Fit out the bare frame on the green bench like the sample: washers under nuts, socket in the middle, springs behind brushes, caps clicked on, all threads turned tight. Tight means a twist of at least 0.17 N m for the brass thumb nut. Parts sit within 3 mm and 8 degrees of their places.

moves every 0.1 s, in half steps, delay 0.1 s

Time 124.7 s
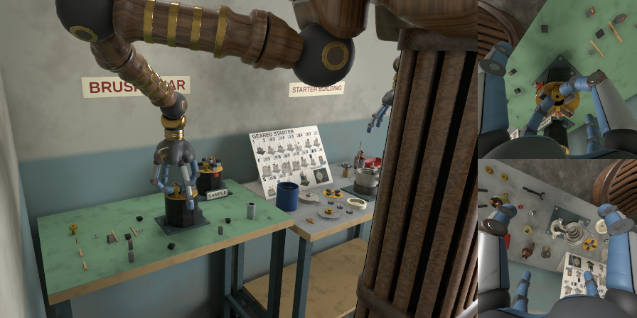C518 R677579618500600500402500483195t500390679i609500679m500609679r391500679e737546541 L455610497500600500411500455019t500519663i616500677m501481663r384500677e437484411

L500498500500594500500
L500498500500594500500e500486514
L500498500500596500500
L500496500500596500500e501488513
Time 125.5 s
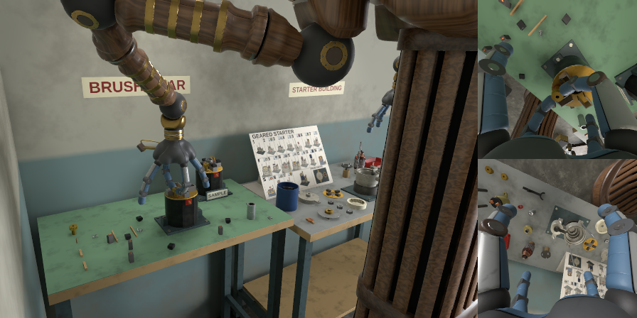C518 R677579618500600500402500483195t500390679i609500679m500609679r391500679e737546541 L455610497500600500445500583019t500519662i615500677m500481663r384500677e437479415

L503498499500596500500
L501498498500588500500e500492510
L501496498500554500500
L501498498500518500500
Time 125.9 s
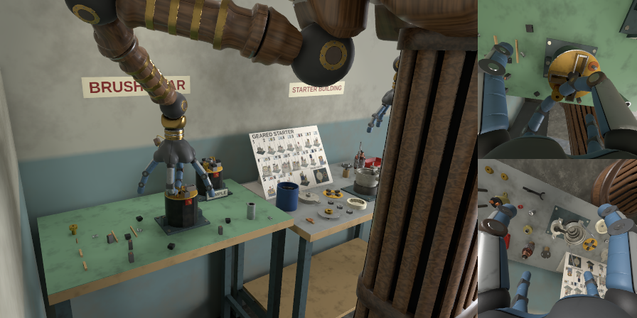C518 R677579618500600500402500483195t500390679i609500679m500609679r391500679e737546541 L455610498500600500509500600019t500519662i615500677m500480663r384500677e437476417

hold
hold
L501496498500494500500t500496497m500507495
L501496498500492500500t500499499m500503498
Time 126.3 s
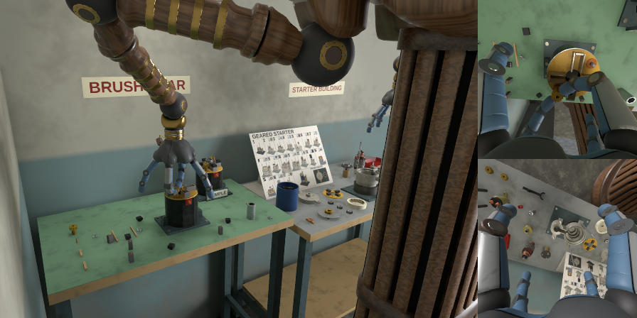C518 R677579618500600500402500483195t500390679i609500679m500609679r391500679e737546541 L455610498500600499512501599019t500519662i615500677m500480663r384500677e437476417

L501498498500494500500t500501500m500499500
hold
Lt500502500m499499500
Lt500503499m499498499
Lt500505500i507500497m499496499r493500497
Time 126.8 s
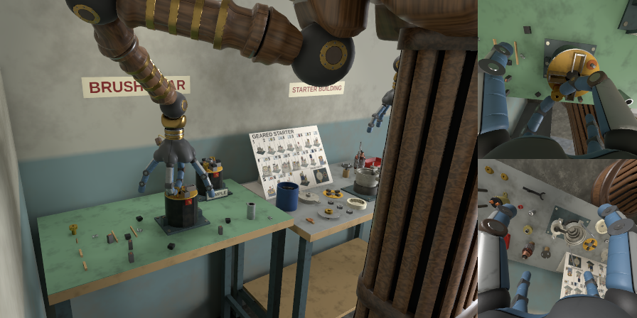C518 R677579618500600500402500483195t500390679i609500679m500609679r391500679e737546541 L455610498500600499508501600022t500520663i615500677m500478664r384500677e437476417

L499494497t500503500i511500494m500497499r489500494
L495478497t500504501i519500490m500496500r483500490
L481466492502494501500i520500488r484500490
L449468487502476501500t500502500i517500489r482500488e503512449
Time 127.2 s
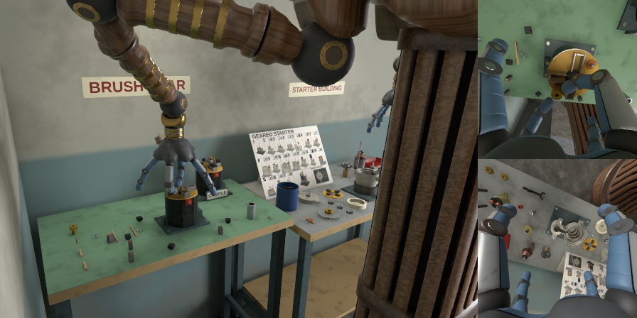C518 R677579618500600500402500483195t500390679i609500679m500609679r391500679e737546541 L455608498500600499508501600030t500525663i626500672m499475663r375500672e438475416

L420476482501456498500i511500491r487500490
L408484478501434498500i506500494r491500493
L407488480500420500500i503500497m501500500e503502478
L411492481500414500500i505500496e503498485
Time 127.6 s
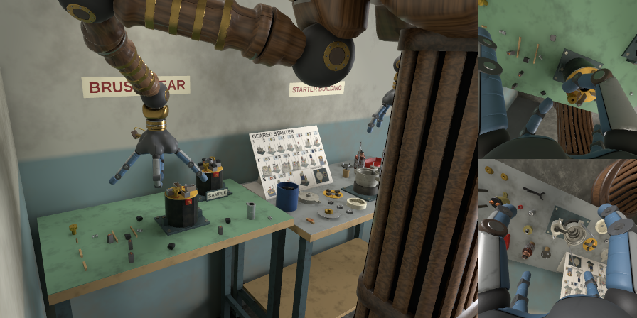C518 R677578618500600500402500483195t500390679i609500679m500609679r391500679e737546541 L440602495500600500477500597034t500526663i641500662m499473663r357500660e439477406

L414494480499414502500i505500496e501502491
L414496480499416502500i505500496e499508494
L414500480501416503500e498510499
L414504480501414503500r500500499e497512505
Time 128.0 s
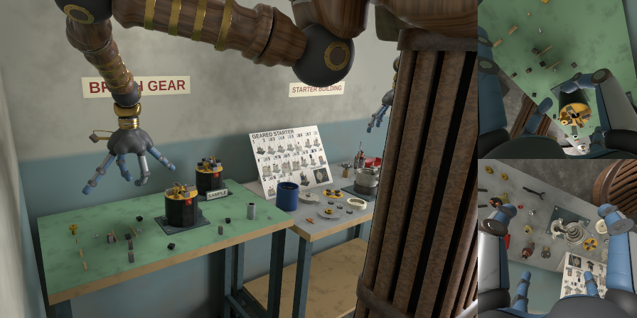C518 R677579618500600500402500483195t500390679i609500679m500609679r391500679e737546541 L421601491501600500422501563034t500526663i645500659m500473663r354500658e439477403

L414508480500414500500e495514511
L415512483500416500500r499500499e494518513
L416516481501416503500r495500496e492522519
L419522481501416503500r495500496e491530520
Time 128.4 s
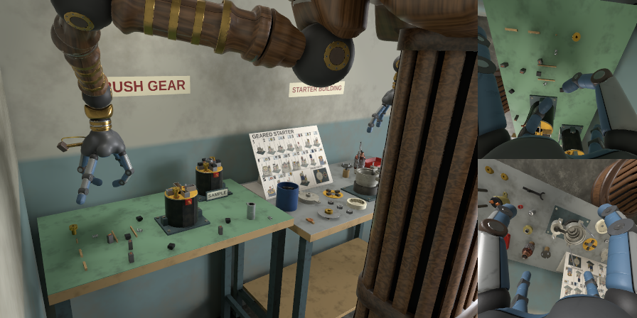C518 R677579618500600500402500483195t500390679i609500679m500609679r391500679e737546541 L402603487501600500400501502034t500526663i646500658m500473663r358500661e438481404

L420530482501416503500r497500497e489536527
L426540484500414500500e489540534
L434552486500420500500e490548536
L447564488501436503500r497500497e491562528
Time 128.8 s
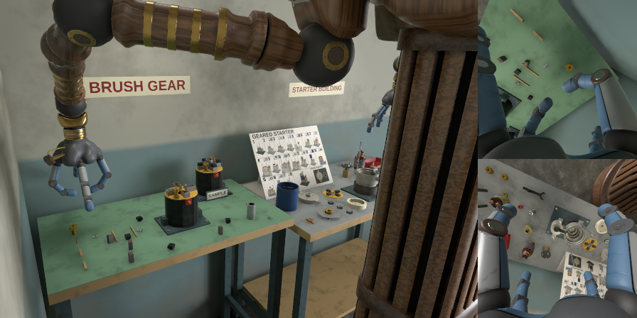C518 R677578618500600500402500483195t500390679i609500679m500609679r391500679e737546541 L384610484501600500420501441034t500526663i646500658m500473663r356500659e436488409

L465568491501454503500e494576513
L485558494501476503500e496566509
L495542497e498542511
L501524498e498522511
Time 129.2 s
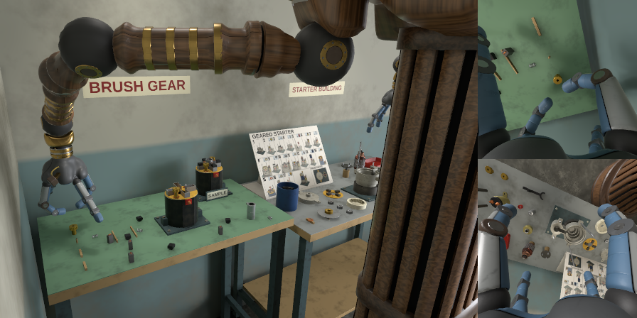C518 R677578618500600500402500483195t500390679i609500679m500609679r391500679e737546541 L375624482501600501447501415034t500526663i646500658m500473663r356500660e435502413

L503512499
hold
hold
hold
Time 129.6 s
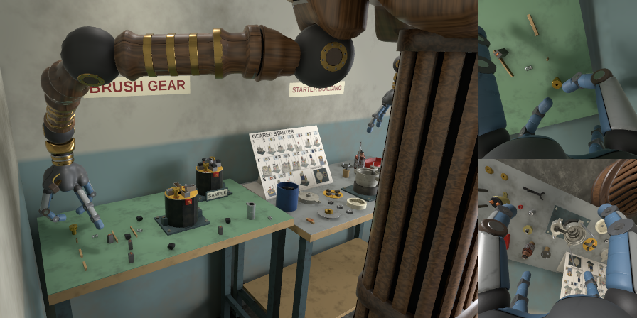C518 R677579618500600500402500483195t500390679i609500679m500609679r391500679e737546541 L375628482500600501446501416034t500526663i646500658m500473663r356500660e435505413

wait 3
L503498499
hold
L503498499
hold
hold
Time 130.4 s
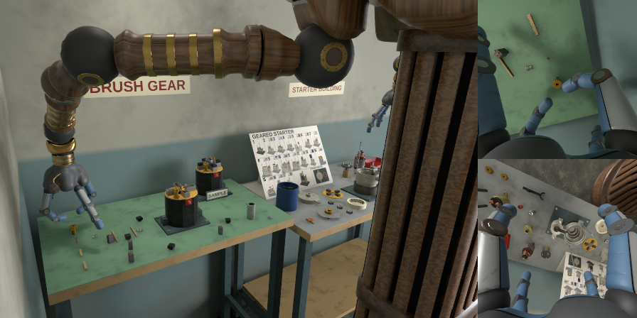C518 R677579618500600500402500483195t500390679i609500679m500609679r391500679e737546541 L376628482500600501446500416034t500526663i646500658m500473663r356500660e435504413

L501510498
L501524498498500499500
L501538498
L500544500
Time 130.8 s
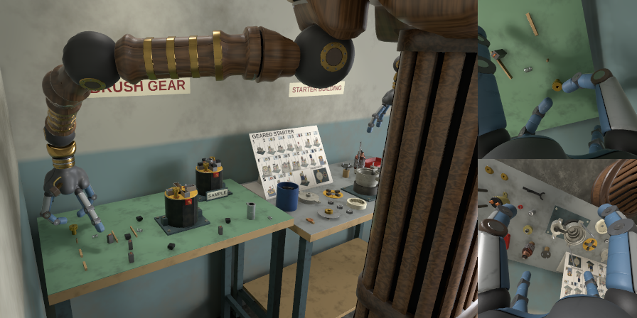C518 R677578618500600500402500483195t500390679i609500679m500609679r391500679e737546541 L376631482500600500446500416034t500526663i646500658m500473663r356500660e435507414

L503536499
L501522498t500497500m500503500r498500498e500516514
L501510498t500495500m500505500
Lm500505499
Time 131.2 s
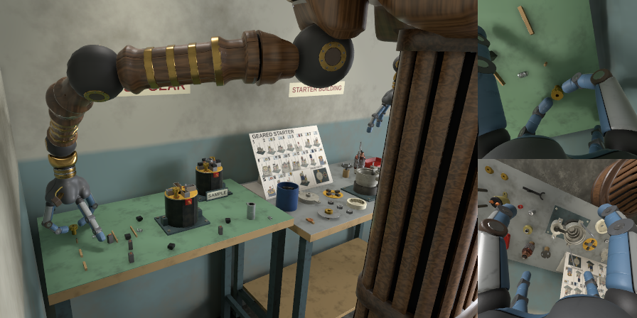C518 R677578618500600500402500483195t500390679i609500679m500609679r391500679e737546541 L376639482501600500446500416031t500525663i646500658m500474663r357500660e435513417

Lt500495500m500506499
Lt500495500m500505500
Lt500495500m500505500
Lt500499499m500502499
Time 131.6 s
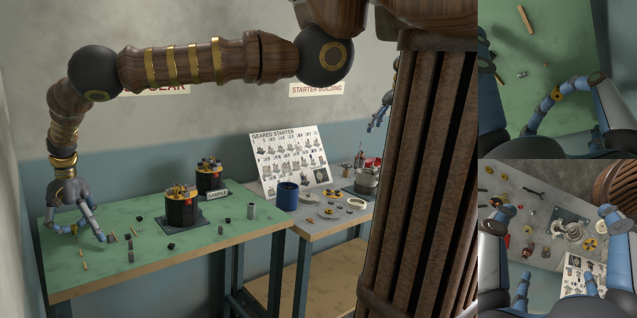C518 R677579618500600500402500483195t500390679i609500679m500609679r391500679e737546541 L376639482500600500446500416021t500520663i646500658m500479663r357500661e435513417

Lt500498497i497500503m500506495r499500499
Lt500495495i493500506m500509492r504500503
Li493500506m500509493r507500506
Lt500494496i492500506r508500506
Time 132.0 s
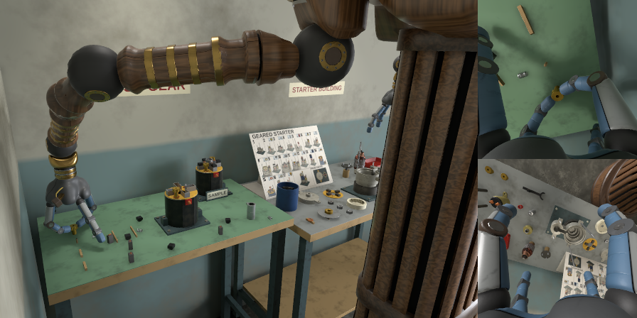C518 R677579618500600500402500483195t500390679i609500679m500609679r391500679e737546541 L376639482500600500446500416019t500520662i642500661m500481661r361500664e435513417

Li492500506r506500504
Li492500506m499508496r505500503
Lt500494496i492500505r506500504
Li492500505r507500504
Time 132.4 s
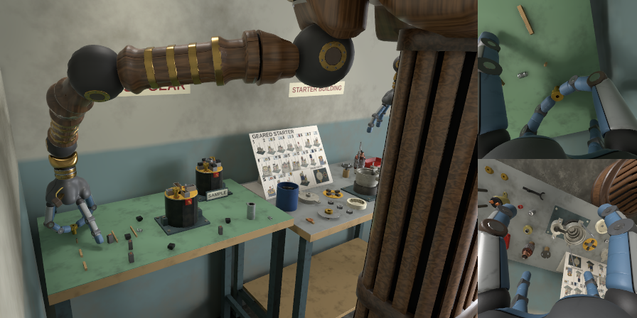C518 R677578618500600500402500483195t500390679i609500679m500609679r391500679e737546541 L376639482500600500446500416019t500519662i633500668m500481662r370500670e435513417

L501496498i492500505m500509495r507500504
L501484498i492500505r504500502
L501470498r504500502
L503456499500498500500r504500502
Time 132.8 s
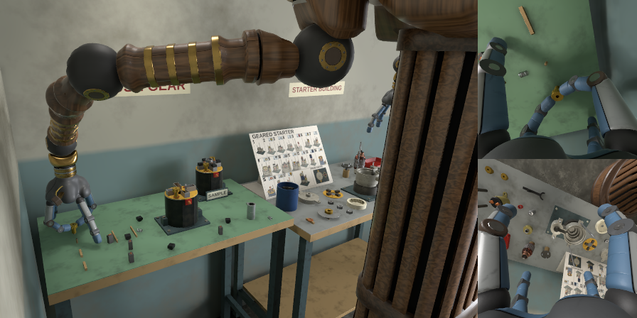C518 R677579618500600500402500483195t500390679i609500679m500609679r391500679e737546541 L376637482500600500446500416019t500519662i623500674m500481662r376500674e435512416

L509448501500494500500e499458494
L523434509500476500500m500509494r504500502
L541424518500456500500
L554432524500438500500e502420508
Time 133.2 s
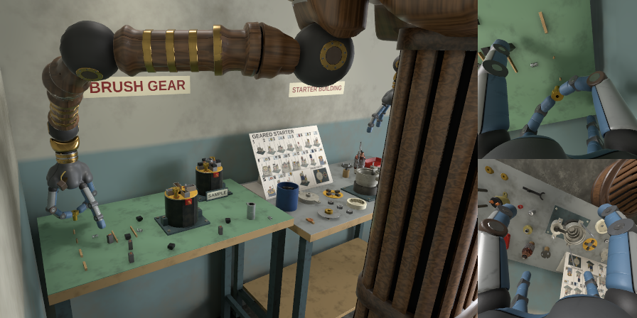C518 R677578618500600500402500483195t500390679i609500679m500609679r391500679e737546541 L379625484500600500458500409019t500519662i621500675m500481662r381500676e435502414

L558444525500428500500e503422521
L561452525499424497500e505432521
L562458526499424497500e506444519
L564462527501424498500e508444520
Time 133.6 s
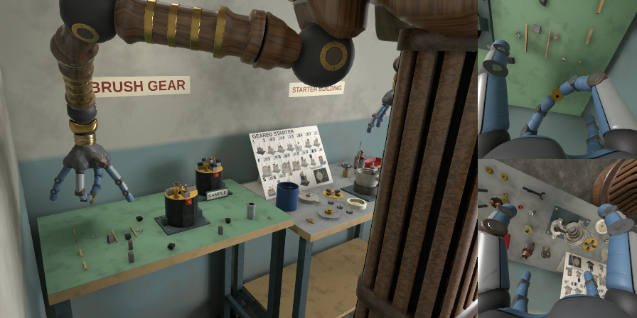C518 R677579618500600500402500483195t500390679i609500679m500609679r391500679e737546541 L391613489499600499511499401019t500519662i621500675m501481662r382500676e436485415

L567468526501424498500e509446526
L567468526501424498500e510448531
L569470530501424498500e512448535
L570472529501424498500e515448539
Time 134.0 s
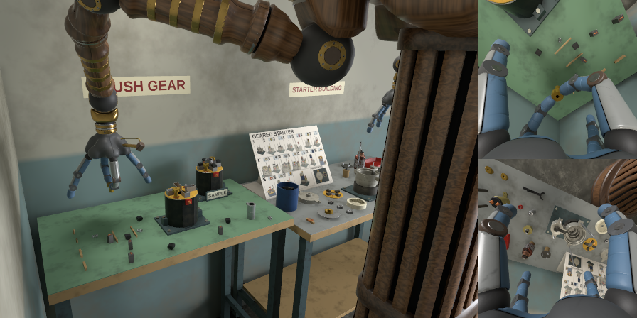C518 R677579618500600500402500483195t500390679i609500679m500609679r391500679e737546541 L406606495499600500563500423019t500519662i621500675m501481662r382500676e439471420

L569474530500424500500e517450543
L568478527498422499500e518454548
L570480529501424498500e520454552
L570482529501424498500e523454555
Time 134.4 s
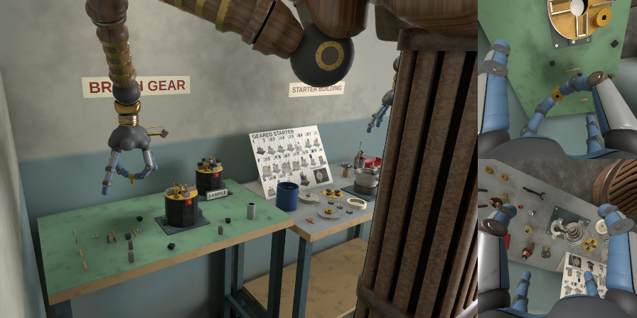C518 R677579618500600500402500483195t500390679i609500679m500609679r391500679e737546541 L421601502499600499596500471019t500519662i621500675m501481662r382500676e443459429

L569484530501424498500e525458556
L566486528500430500500e518476541
L561488525500434500500e507494522
L562494523501436498500e501502516
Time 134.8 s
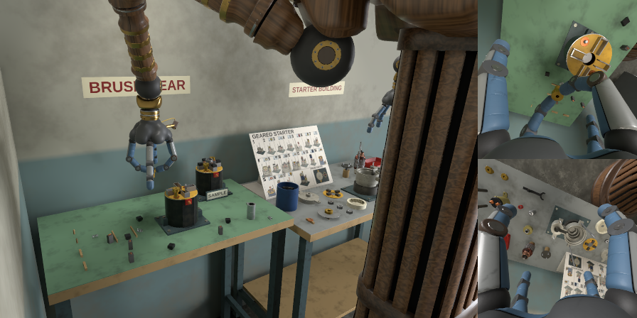C518 R677579618500600500402500483195t500390679i609500679m500609679r391500679e737546541 L436598509499600499597501525019t500519662i621500675m501481662r382500676e448449440

L561496525501436498500e503502524
L562498526501436498500e506500531
L570508529500444500500e495518528
L581522531500456500500e481546521
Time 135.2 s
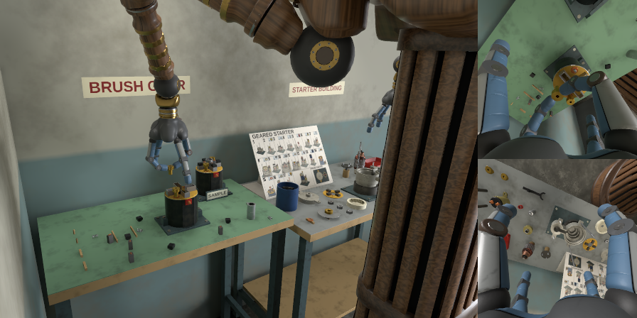C518 R677579618500600500402500483195t500390679i609500679m500609679r391500679e737546541 L450597515500600500574500567019t500519662i621500675m501481662r382500676e450448445

L557534522500474500500e473562511
L523538509e471564500
L503530499e475554490
L499520497e483538489
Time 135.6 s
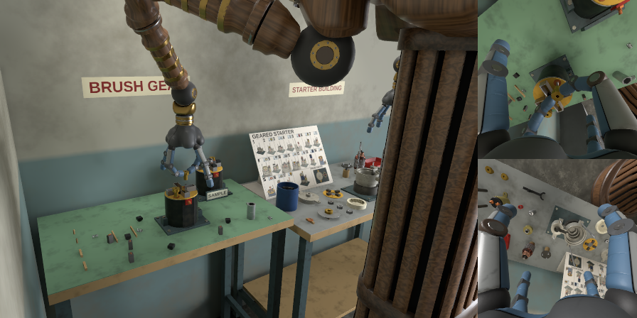C518 R677579618500600500402500483195t500390679i609500679m500609679r391500679e737546541 L460605519500600499562501578019t500519662i621500675m501481662r382500676e445459448

L501508496e492522494
hold
hold
hold
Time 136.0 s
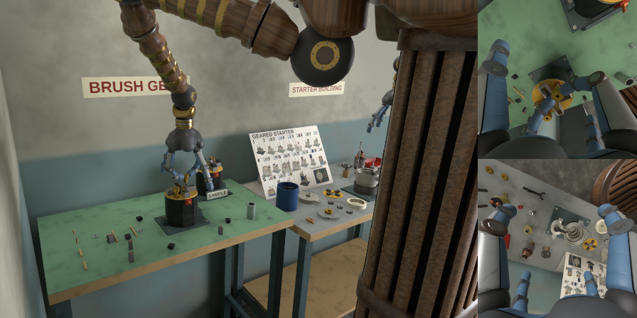C518 R677579618500600500402500483195t500390679i609500679m500609679r391500679e737546541 L460606519500600499562501578019t500519662i621500675m501481662r382500676e443464446

hold
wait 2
L498500496500498500500
hold
hold
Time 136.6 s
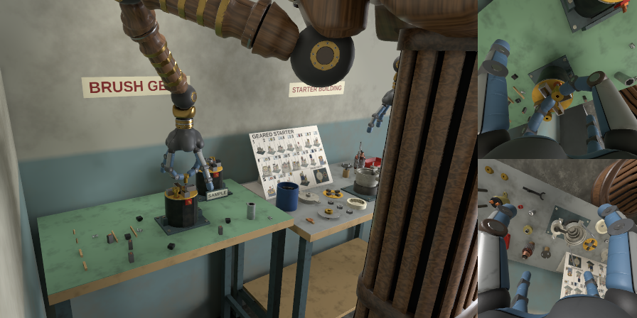C518 R677579618500600500402500483195t500390679i609500679m500609679r391500679e737546541 L459606519500600499562501578019t500519662i621500675m501481662r382500676e443464446

hold
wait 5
L501502496503500499500e494512491
L502506494503502499500e490522486
L502508494e489528485
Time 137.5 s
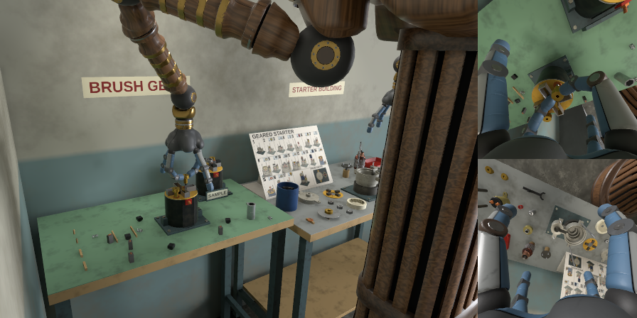C518 R677579618500600500402500483195t500390679i609500679m500609679r391500679e737546541 L460607519500600500562500579019t500519662i621500675m501481662r382500676e442464445

L499508497e489528488
L498504499e493518495
hold
hold
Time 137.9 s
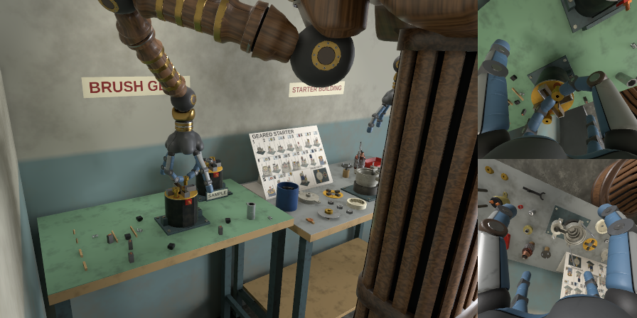C518 R677579618500600500402500483195t500390679i609500679m500609679r391500679e737546541 L459608519500600500562500578019t500519662i621500675m501481662r382500676e440469442

hold
hold
hold
L499502497e495514497
L499504497e492522490
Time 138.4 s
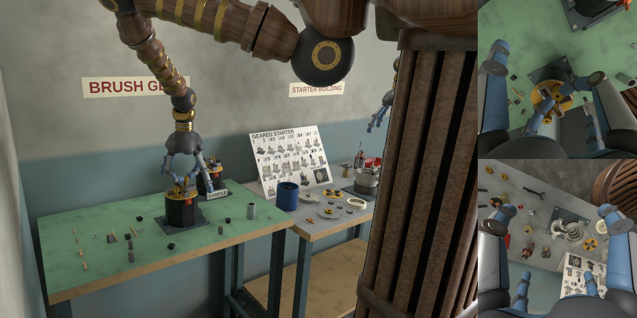C518 R677579618500600500402500483195t500390679i609500679m500609679r391500679e737546541 L460608519500600500562500578019t500519662i621500675m501481662r382500676e440469442

L499504497e490528486
L499502497502506501500e490532483
L499500497502540501500e486546474
L499500497500576500500
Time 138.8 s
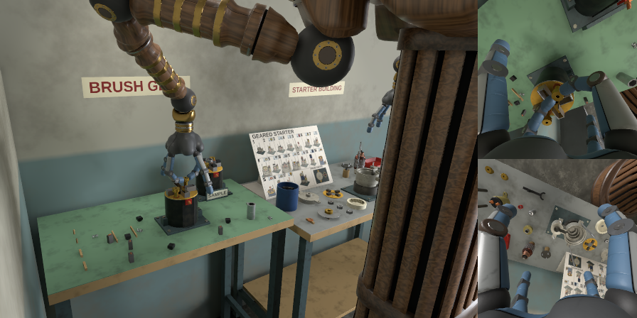C518 R677579618500600500402500483195t500390679i609500679m500609679r391500679e737546541 L460609519500600500564500577019t500519662i621500675m500481662r382500676e438474439

L499500497500590500500
L501500498500594500500e499506504
L501500498500594500500
L499500497500594500500e501500506
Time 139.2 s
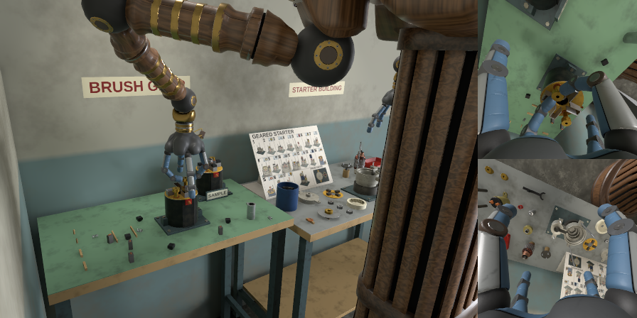C518 R677579618500600500402500483195t500390679i609500679m500609679r391500679e737546541 L460609519500600500597500524019t500519662i621500675m499481662r382500676e437479436

L499500497500594500500
L499500497500594500500e501498506
L499500497500594500500
L499500497502594501500e501498506
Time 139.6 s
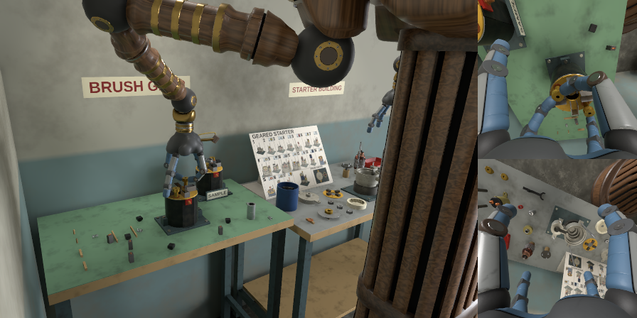C518 R677579618500600500402500483195t500390679i609500679m500609679r391500679e737546541 L460609519500600500589500455019t500519662i621500675m499481662r382500676e437479436

L499500497502594501500
L499500497500594500500
L499500497500594500500e499504504
L499500497500594500500
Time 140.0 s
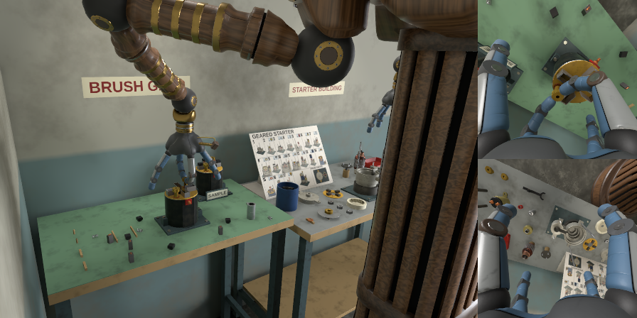C518 R677579618500600500402500483195t500390679i609500679m500609679r391500679e737546541 L460609519500600501537500407019t500519662i621500675m499481662r382500676e437479436

L501500498500594500500e502498508
L501500498500594500500
L499498497502594501500e501502503
L499500497502594501500
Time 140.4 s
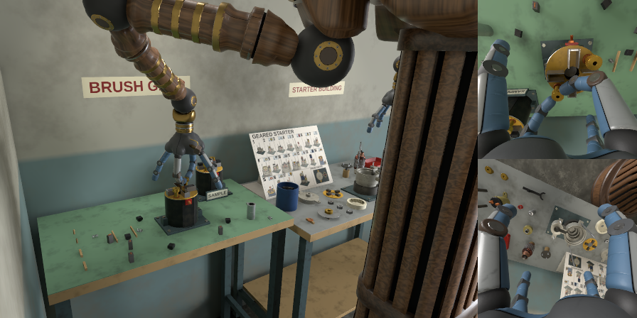C518 R677579618500600500402500483195t500390679i609500679m500609679r391500679e737546541 L460609518500600500467500406019t500519662i621500675m499481662r382500676e437478436

L499500497499594502500e500502507
L499498497499594502500e502498508
L501500498500594500500
L501500498500594500500e499504502
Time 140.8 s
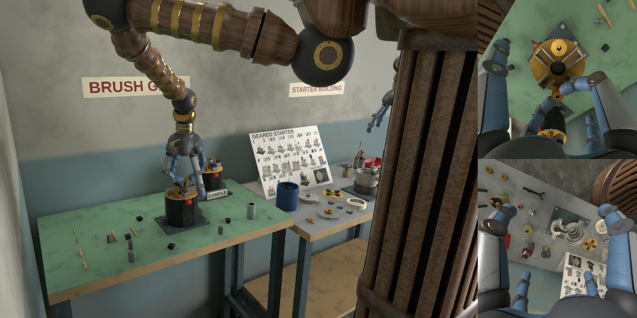C518 R677579618500600500402500483195t500390679i609500679m500609679r391500679e737546541 L460609518500600500413500451019t500519662i621500675m499481662r382500676e437478436

L499498497500594500500e501496506
L499498497500594500500
L501500498500594500500e499504502
L499500497502594501500m502508495r501500500e501498506
